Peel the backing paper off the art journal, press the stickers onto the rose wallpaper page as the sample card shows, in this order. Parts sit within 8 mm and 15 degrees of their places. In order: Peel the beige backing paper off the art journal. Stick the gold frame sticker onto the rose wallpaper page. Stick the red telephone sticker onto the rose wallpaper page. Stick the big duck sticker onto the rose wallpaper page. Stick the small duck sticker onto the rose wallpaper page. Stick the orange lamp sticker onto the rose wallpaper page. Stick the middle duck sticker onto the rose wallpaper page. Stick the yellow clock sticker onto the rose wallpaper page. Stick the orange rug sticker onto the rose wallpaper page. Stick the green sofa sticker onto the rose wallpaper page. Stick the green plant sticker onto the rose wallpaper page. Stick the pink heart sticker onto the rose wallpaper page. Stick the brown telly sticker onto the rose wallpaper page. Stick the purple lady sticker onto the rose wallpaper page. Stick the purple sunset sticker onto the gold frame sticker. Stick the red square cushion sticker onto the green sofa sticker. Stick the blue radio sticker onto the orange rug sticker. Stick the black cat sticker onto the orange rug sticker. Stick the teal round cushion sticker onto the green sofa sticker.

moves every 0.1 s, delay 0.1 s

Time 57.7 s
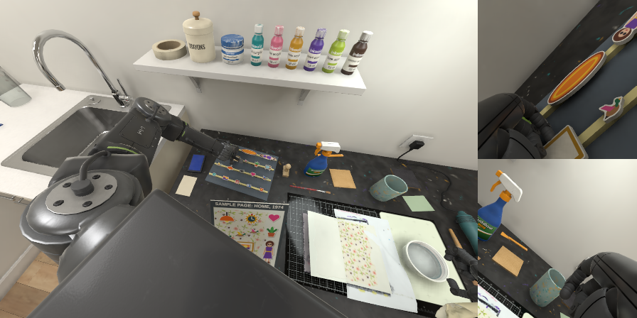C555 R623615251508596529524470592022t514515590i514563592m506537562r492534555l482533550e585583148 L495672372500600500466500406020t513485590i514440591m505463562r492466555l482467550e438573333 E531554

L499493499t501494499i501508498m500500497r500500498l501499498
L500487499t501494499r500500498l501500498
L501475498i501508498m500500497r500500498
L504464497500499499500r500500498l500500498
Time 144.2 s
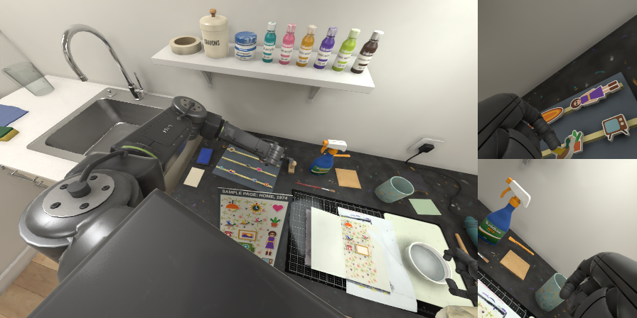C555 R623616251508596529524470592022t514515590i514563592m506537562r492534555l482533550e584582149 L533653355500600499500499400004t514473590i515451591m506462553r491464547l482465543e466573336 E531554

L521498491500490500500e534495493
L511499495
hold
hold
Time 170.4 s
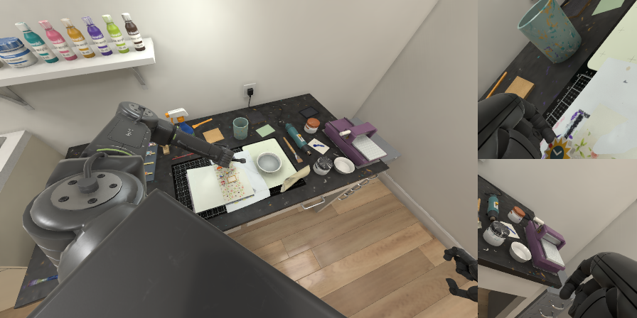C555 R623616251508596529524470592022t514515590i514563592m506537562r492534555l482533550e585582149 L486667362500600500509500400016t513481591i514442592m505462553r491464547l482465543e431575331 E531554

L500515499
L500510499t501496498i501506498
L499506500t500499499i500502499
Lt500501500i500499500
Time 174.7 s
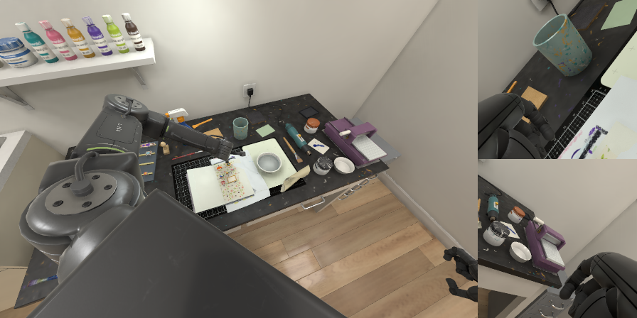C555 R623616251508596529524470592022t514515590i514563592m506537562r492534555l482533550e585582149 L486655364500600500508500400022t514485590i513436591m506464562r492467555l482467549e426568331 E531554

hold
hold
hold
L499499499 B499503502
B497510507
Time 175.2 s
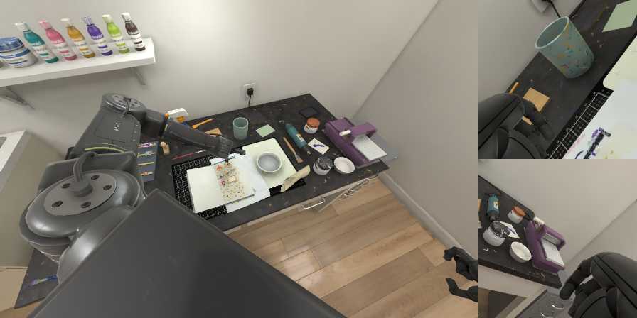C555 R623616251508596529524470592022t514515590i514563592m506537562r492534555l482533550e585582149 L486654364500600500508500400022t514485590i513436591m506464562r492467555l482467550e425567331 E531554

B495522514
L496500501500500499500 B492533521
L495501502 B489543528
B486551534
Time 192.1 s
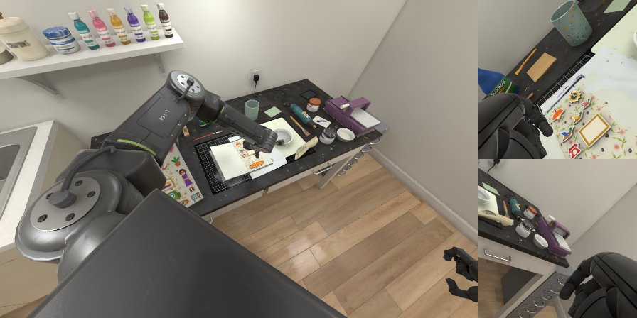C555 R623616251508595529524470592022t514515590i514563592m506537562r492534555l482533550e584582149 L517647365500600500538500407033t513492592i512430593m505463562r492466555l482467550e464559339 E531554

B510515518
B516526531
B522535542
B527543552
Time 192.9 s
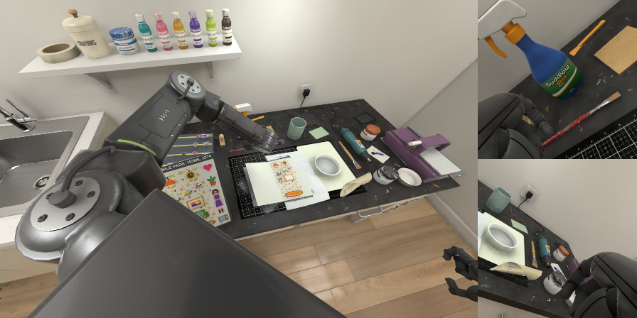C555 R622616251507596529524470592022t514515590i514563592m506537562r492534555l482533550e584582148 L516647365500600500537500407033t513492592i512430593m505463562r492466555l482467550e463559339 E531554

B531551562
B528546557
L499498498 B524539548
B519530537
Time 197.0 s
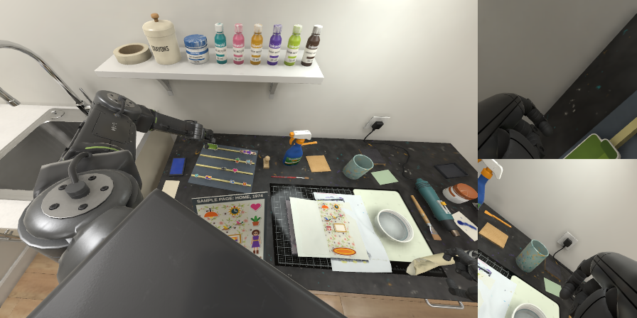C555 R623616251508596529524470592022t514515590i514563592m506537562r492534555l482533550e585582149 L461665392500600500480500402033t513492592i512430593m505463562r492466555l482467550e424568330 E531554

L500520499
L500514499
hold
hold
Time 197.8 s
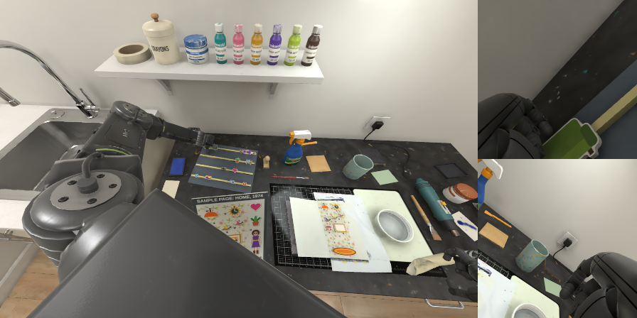C555 R623616251508596529524470592022t514515590i514563592m506537562r492534555l482533550e585582149 L461672392500600500480500402032t513492592i512430593m505463562r492466555l482467550e426573329 E531554

Lt500495500i500505500
Lt500495500i500505500
Lt499500500i501505500
Lt500502500i501505500
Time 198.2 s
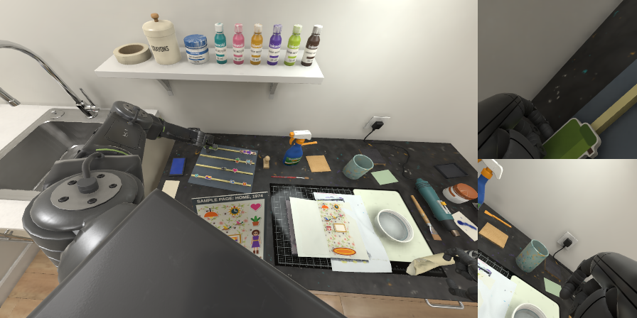C555 R623616251508596529524470592022t514515590i514563592m506537562r492534555l482533550e585582149 L461672392500600500480500402024t513486591i513436592m505463562r492466555l482467550e426573329 E531554

Lt500500499i500501500
Lt500496499i500503499m500500499r500500499l500500499
Lt500493499i501505498m500500497r500500497l501500498
Li501506497
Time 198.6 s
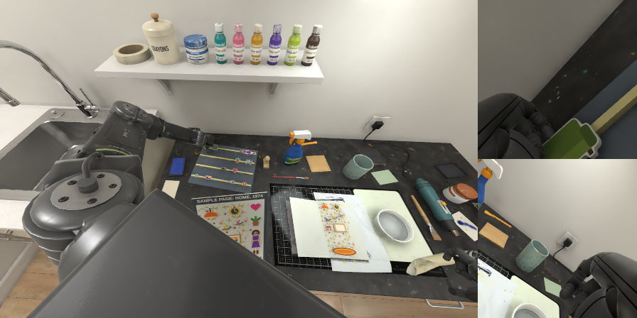C555 R623616251508596529524470592022t514515590i514563592m506537562r492534555l482533550e585582148 L461672392500600500480500402023t513486590i514438592m505463562r492466555l482467549e426573329 E531554

Lt500493499i501508498m500500497l501499498
Lm500500497r500500498l501500498
Lr500500498l500500498
Lm500500497r500500498l500500498
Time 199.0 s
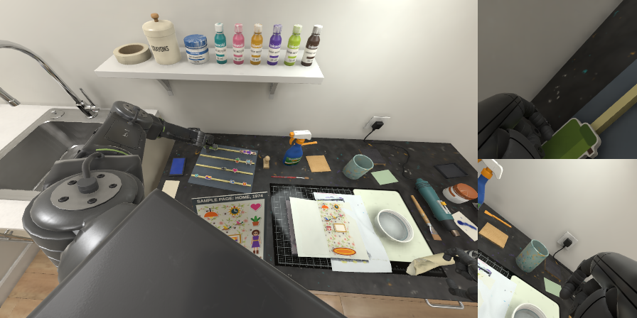C555 R623616251508596529524470592022t514515590i514563592m506537562r492534555l482533550e585582149 L461672392500600500480500402022t513485591i514439592m505463557r492466551l483467546e426573329 E531554

hold
L500498500m500500498r500500498l500500498
L500493500m500500498r500500498l500499498
L500486499
L500474499
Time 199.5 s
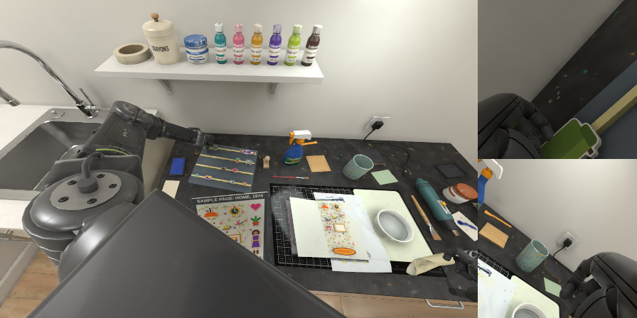C555 R623616251508596529524470592022t514515590i514563592m506537562r492534555l482533550e585582149 L461671392500600500480500402022t513485591i514439592m506463554r492466549l482466544e425572329 E531554

L502463497500499500500m500499499r499499499l500499499e485473500
L513459492500494500500e487473500
L527460486500487500500e496479503
L544468480500482500500e509489507
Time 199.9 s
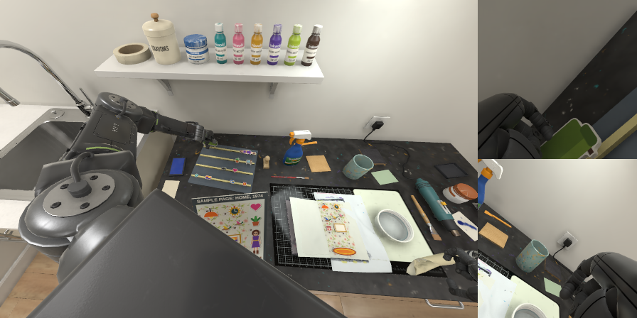C555 R623616251508596529524470592022t514515590i514563592m506537562r492534555l482533550e585582149 L463661391500600501483500401022t513485591i514439592m505462553r491465548l482465543e421564329 E531554

L556477475500478500500r500499499e522498511
L564484471500478500500e534503515
L566488469500478500500e545507517
L568490469500479500500e551509516
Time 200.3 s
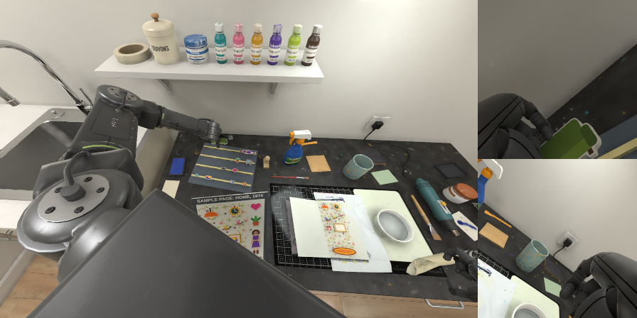C555 R623616251508596529524470592022t514515590i514563592m506537562r492534555l482533550e585582149 L480653384500600501506501400022t513485591i514439592m505462553r491464547l482465543e430564333 E531554

L568491469500480500500e556510514
L567493469500482500500e560512511
L564494470500483500500e563507508
L557496473500486500500e563499506
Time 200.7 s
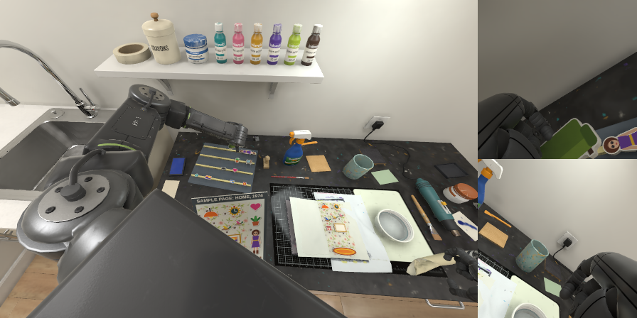C555 R623616251508596529524470592022t514515590i514563592m506537562r492534555l482533550e585582149 L502651374500600501527501404022t513485591i514439592m505462553r491464547l482465543e448567337 E531554

L549496477500488500500e558493503
L536497482500492500500e546492501
L525497488500494500500e532493499
L513498493e519496499
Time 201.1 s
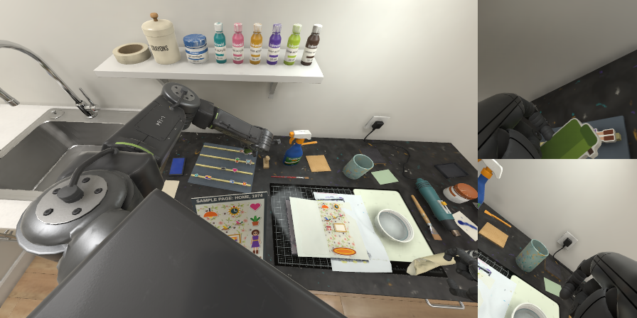C555 R623616251508596529524470592022t514515590i514563592m506537562r492534555l482533550e584582149 L516650367500600501539501408022t513485591i514439592m505462553r491464547l482465543e463565338 E531554

Le510498499
hold
hold
hold
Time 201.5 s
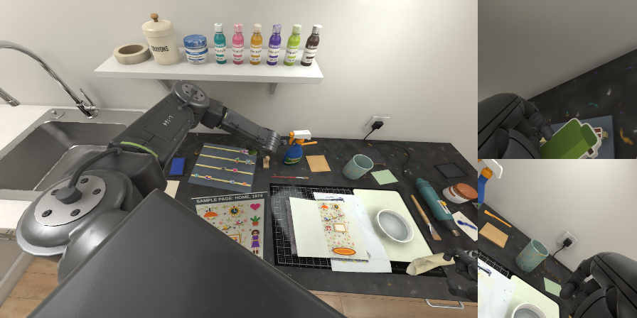C555 R623616250508595529524470592022t514515590i514563592m506537562r492534555l482533550e584582149 L519650366500600500541500409022t513485591i514439592m505462553r491464547l482465543e466565338 E531554

hold
hold
hold
L498499500
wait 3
L499500500
B496494493
B490485481
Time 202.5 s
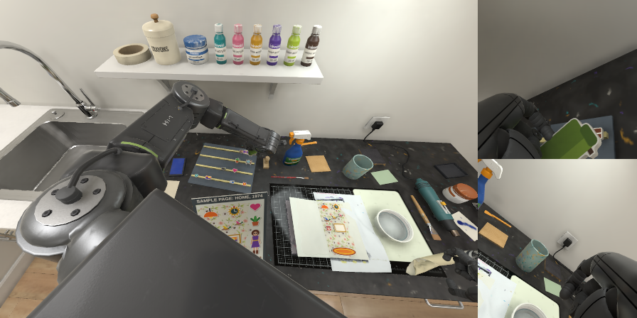C555 R623616251508595529524470592022t514515590i514563592m506537562r492534555l482533550e584582149 L519650366500600500541500409022t513485591i514439592m505462553r491464547l482465543e465565338 E531554

B482475467
B475466455
B469458445
B465453438
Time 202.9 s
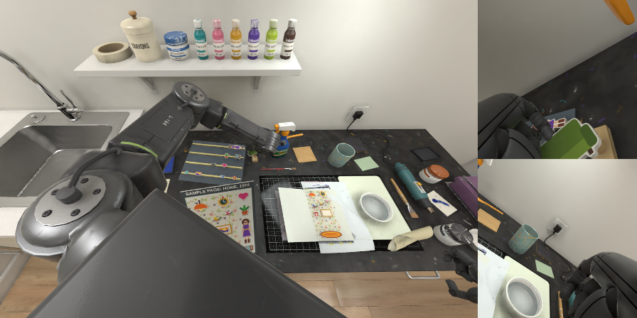C555 R623616250508596528524471592022t514515590i514563592m506537562r492534555l482533550e584582142 L519650365500600500541500409022t513485591i514439592m505462553r491464547l482465543e470564334 E531554

L499499499 B462450434
B461449433
B462451434
B466455439
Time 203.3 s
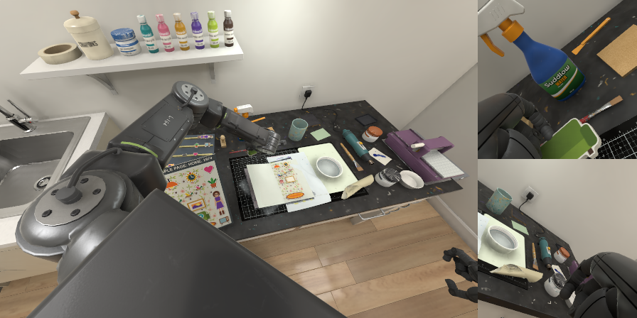C555 R623616250507595529524470592022t514515590i514563592m506537562r492534555l482533550e583582143 L519650366500600500541500409022t513485591i514439592m505462553r491464547l482465543e469565335 E531554

B471460447
B476468458
B483477470
B491487484
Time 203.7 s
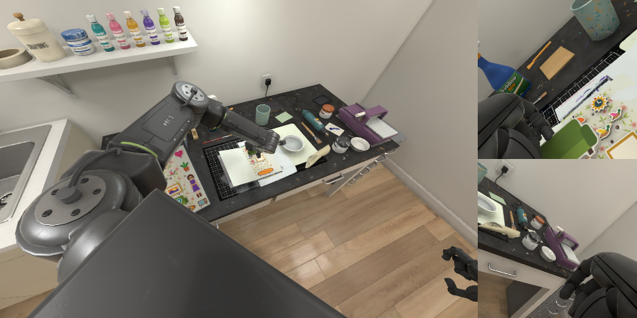C555 R622617251507595529524470592022t514515590i514563592m506537562r492534555l482533550e583583148 L518650367500600501541501409022t513485591i514439592m505462553r491464547l482465543e466565338 E531554

hold
hold
hold
hold
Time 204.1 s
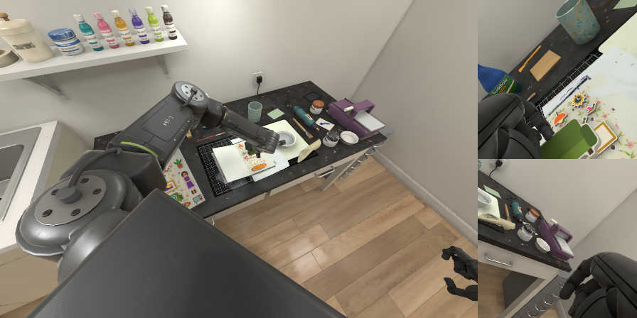C555 R623616251508596529524470592022t514515590i514563592m506537562r492534555l482533550e585582148 L519650367500600500541500409022t513485591i514439592m506462553r491464547l482465543e465565337 E531554

hold
hold
hold
hold
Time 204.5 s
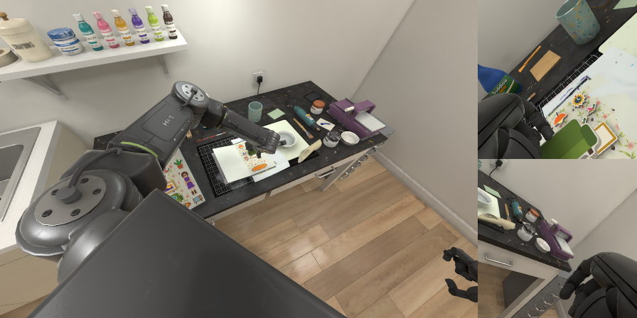C555 R623616251508595529524470592022t514515590i514563592m506537562r492534555l482533550e584582149 L519650366500600501541501409022t513485591i514439592m506462553r491464547l482465543e465565338 E531554

L499504500
L499509500e507502499
L500518499e510508497
L501526500e513514495
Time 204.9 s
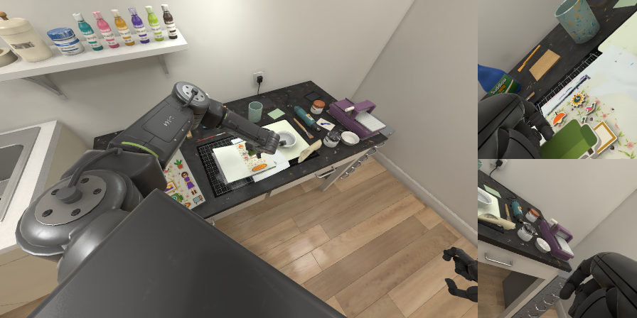C555 R623616250508596529524470592022t514515590i514563592m506537562r492534555l482533550e584582148 L519652366500600500541500409022t513485591i514439592m505462553r491464547l482465543e467565337 E531554

L501532500e513520493
L501534500e513522492
L501531500
L501528499
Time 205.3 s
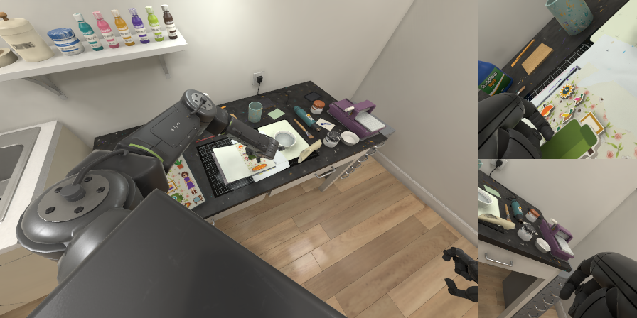C555 R623616251508596529524470592022t514515590i514563592m506537562r492534555l482533550e584582149 L520660367500600500541500409022t513485591i514439592m505462553r491464547l482465543e470570336 E531554

L500523499
L500519499
L500514500
L499510500t500495498i501505498
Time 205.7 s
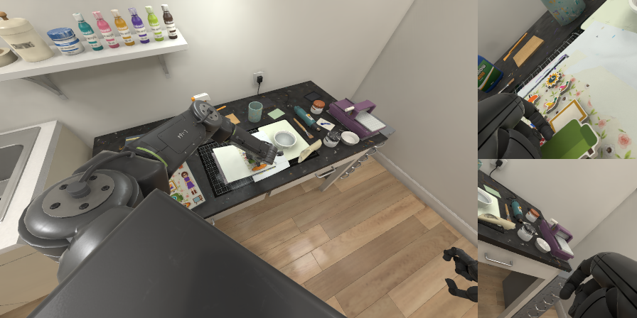C555 R623616250508595529524470592022t514515590i514563592m506537562r492534555l482533550e584582149 L520669367500600500541500409022t513485591i514439592m505462553r491464547l482465543e473577333 E531554

Lt500498500i500502500
Lt500501500i500499500
L499501499t500502500
Lt500503500i500499500
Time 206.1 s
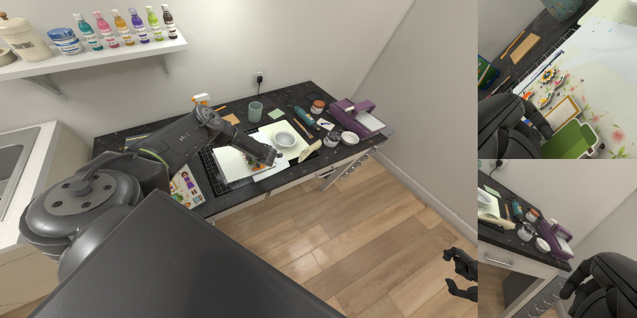C555 R623616250508595529524470592022t514515590i514563592m506537562r492534555l482533550e584582149 L520671367500600500541500409024t513486591i513437592m505462553r491464547l482465543e474578332 E531554

Li500498500
Lt499504500i499497500
L499500500i499496500
Lt498504500
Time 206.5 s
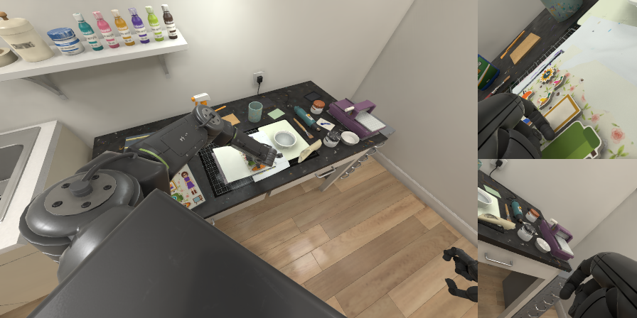C555 R623616251507595529524470592022t514515590i514563592m506537562r492534555l482533550e584582149 L520671367500600500541500409027t513489591i513435592m505462553r491464547l482465543e474578333 E531554

Li500497500
Lt500503500
Lt500502500
hold
L499499499t501501500
L499498499t501499500i500502500m500501509r500502508l500502507
L499497499t502492500i501508500
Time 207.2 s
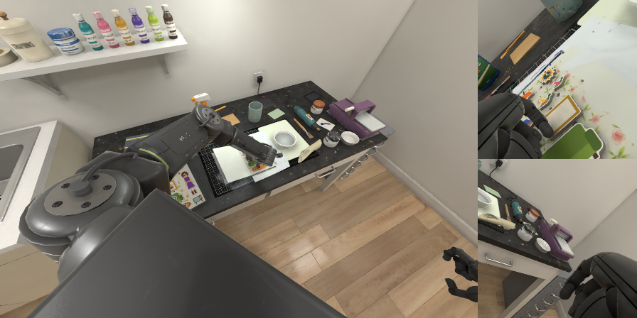C555 R623616251508595529524470592022t514515590i514563592m506537562r492534555l482533550e584582149 L520671367500600500541500409031t512491591i513432592m506462553r491464547l482465543e474578333 E531554

L499496500t502489500i501510500r500501507
Li501505500
Lt500499500i500504500
Li500502500
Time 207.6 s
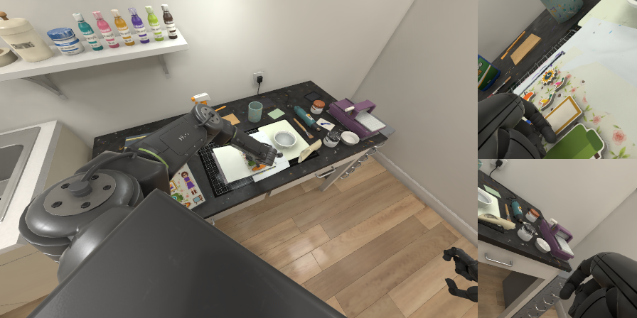C555 R623616251507595529524470592022t514515590i514563592m506537562r492534555l482533550e584582149 L520670367500600500541500409017t514482591i514441592m505463562r491466555l482467549e473577333 E531554

L499501500t500502500
L499503500t501497499
L499505499t500499499i500502499
L499507499t500496499i500504499m500500499r500500499l501500499
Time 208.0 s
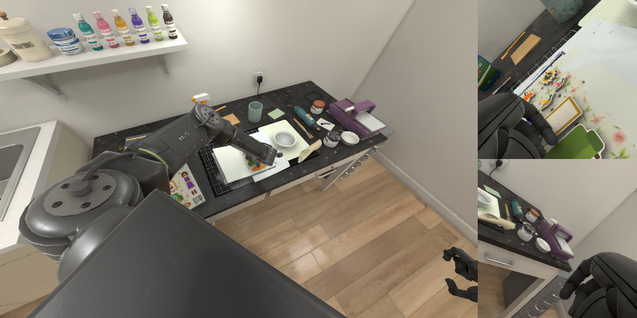C555 R623616251507595529524470592022t514515590i514563592m506537562r492534555l482533550e584582149 L520671367500600500541500409016t514481591i514443592m505463562r491466555l482467550e474578333 E531554

L499508499t500499500i500501500m500500501r501500500l501500500
Lt500497500i500502500m499500500r500500499
Lt501495499i501503499m500500498r500500498l500500499
L498506500499500500500t501494499i501505499l500500498
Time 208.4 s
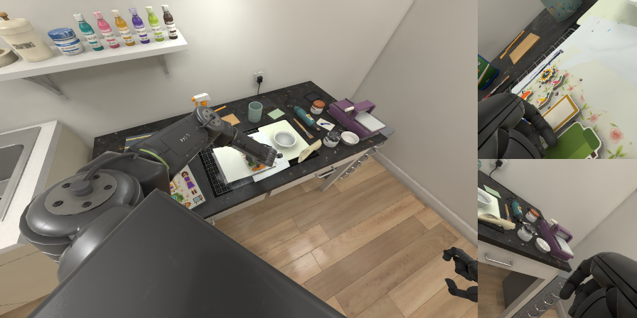C555 R623616251508595529524470592022t514515590i514563592m506537562r492534555l482533550e584582149 L521672367500600501541501409013t514479590i515445590m505463562r492466555l482467549e474579333 E531554

Li500503500m500500497r500500497
Lt501498501i500500501m500500497l501500498
Lt500500502i499498502r500500498l501500498
L498503499t500502502i499497502m500500497r500500498
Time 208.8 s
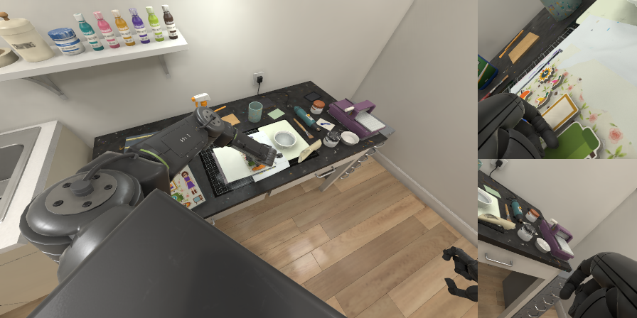C555 R623616251507595529524470592022t514515590i514563592m506537562r492534555l482533550e585583149 L521672367500600500541500409006t514474588i515448589m505463558r492466552l483467547e474579332 E531554

L498499499i499497502m500500499r500499499l500499499
L498493499i499497502m500500501l500499500
L498480500t500503502i499497502m500500502r500500501l500500501e495484507
L497467501m500500502e491475511
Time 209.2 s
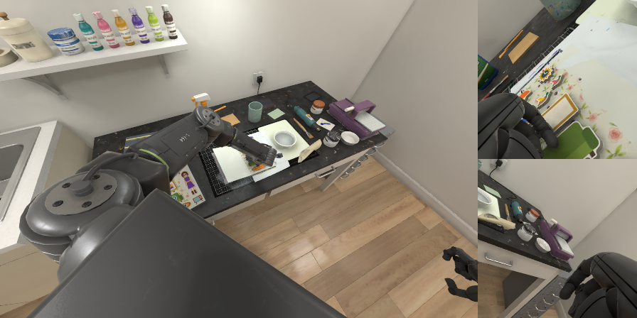C555 R623616251507596529524470592022t514515590i514563592m506537562r492534555l482533550e584582149 L520671367500600500541500409009t514476590i515445590m505463557r492466551l482466546e473577333 E531554

L491456507500504500500t500503501i499497501m500500502r500500502l500500501e480466514
L482452514500509500500t500506501i499494501m500500503r500500503l500500502e468463515
L471456525500515500500t499508500i499492500m500500504l500500503e456464513
L461463533500519500500
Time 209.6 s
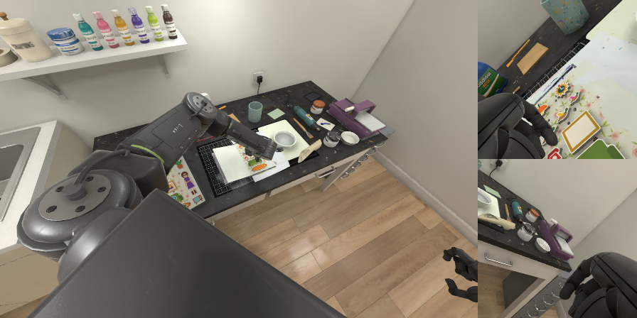C555 R623616251507595529524470592022t514515590i514563592m506537562r492534555l482533550e584582149 L518660368500600500538500407014t514479591i514442592m505463560r492466553l482467547e468570336 E531554

L455470537500519500500r500500502e442478504
L454473537500518500500t500501500i500499500e444483500
L459477533500516500500
L465481528500513500500
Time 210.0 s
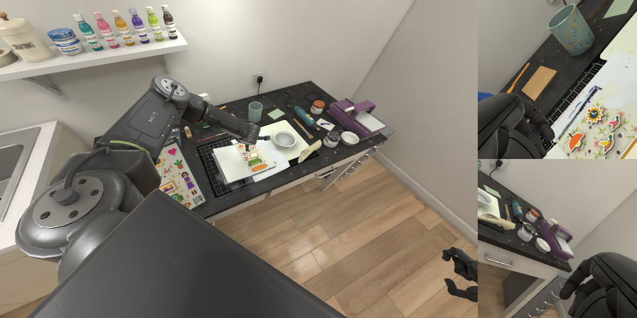C555 R623616250508595529524470592022t514515590i514563592m506537562r492534555l482533550e585583148 L505649381500600500516500401022t513485590i513436591m505463562r492466556l482467550e447560338 E531554

L474486521500509500500
L481490515500506500500
hold
hold
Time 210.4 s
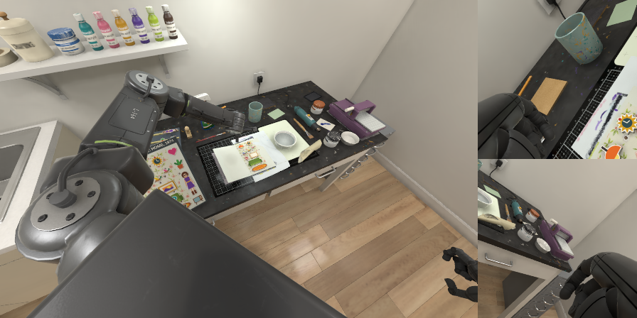C555 R623616251508595529524470592022t514515590i514563592m506537562r492534555l482533550e585582149 L497644387500600500506500400022t513485591i514436591m505463562r492466556l482467550e441558338 E531554

hold
hold
hold
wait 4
B501502503
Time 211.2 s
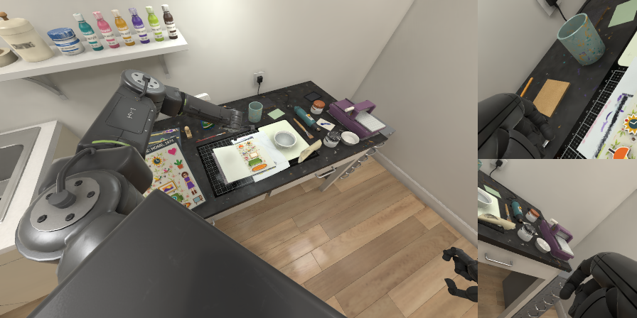C555 R623616251508596529524470592022t514515590i514563592m506537562r492534555l482533550e585582148 L496644388500600500505500400022t513485591i514436591m505463562r492466556l482467550e440557337 E531554

B505509514
B509518530
L497502502 B513527544
B517535556
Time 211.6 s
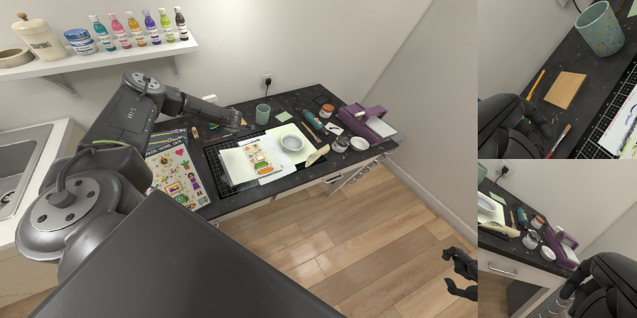C555 R622617251507595529524470592022t514515590i514563592m506537562r492534555l482533550e583583150 L495643389500600500505500400022t513485591i514436591m505463562r492466556l482467550e439558339 E531554

B519541565
B520545570
B521545571
B520543568
